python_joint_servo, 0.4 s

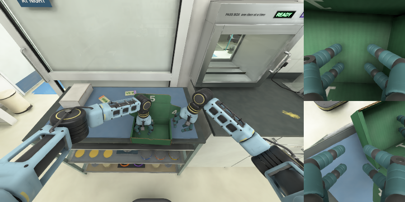R joints 39 36 -41 96 66 -95 -25, 474 -156 990, -4 28 -96, 42 87 23, 28, tips 19 -22 130, 19 22 131, -19 22 130, -19 -22 130. L joints 71 10 -97 60 85 -78 -40, 492 47 906, -15 1 -99, 1 100 0, 40, tips 19 28 131, 19 -28 131, -19 -26 131, -19 26 131. Torso joints 825. Base. Head 0 45. Camera 130 1 1528, 71 0 -71, 0 -100 0
right.servo_j([0.678, 0.633, -0.717, 1.680, 1.144, -1.666, -0.441])
right.gripper.move(0.028)
right.move_thumb(0.019, -0.022, 0.130)
right.move_index(0.019, 0.022, 0.131)
right.move_middle(-0.019, 0.022, 0.130)
right.move_ring(-0.019, -0.022, 0.130)
left.servo_j([1.243, 0.177, -1.689, 1.045, 1.488, -1.360, -0.697])
left.gripper.move(0.040)
left.move_thumb(0.019, 0.028, 0.131)
left.move_index(0.019, -0.028, 0.131)
left.move_middle(-0.019, -0.026, 0.131)
left.move_ring(-0.019, 0.026, 0.131)
torso.move(0.825)
base.move(0.000, 0.000, 0.000)
head.move(0.000, 0.784)

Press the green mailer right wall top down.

right.servo_j([0.513, 0.689, -0.395, 1.520, 1.462, -1.535, -0.164])
right.gripper.move(0.018)
right.move_thumb(0.019, -0.017, 0.131)
right.move_index(0.019, 0.016, 0.131)
right.move_middle(-0.019, 0.016, 0.131)
right.move_ring(-0.019, -0.016, 0.131)
left.servo_j([1.211, 0.142, -1.692, 0.968, 1.509, -1.361, -0.745])
left.gripper.move(0.039)
left.move_index(0.019, -0.027, 0.131)
left.move_middle(-0.019, -0.055, 0.132)
left.move_ring(-0.019, 0.034, 0.133)
torso.move(0.823)
head.move(0.000, 0.783)
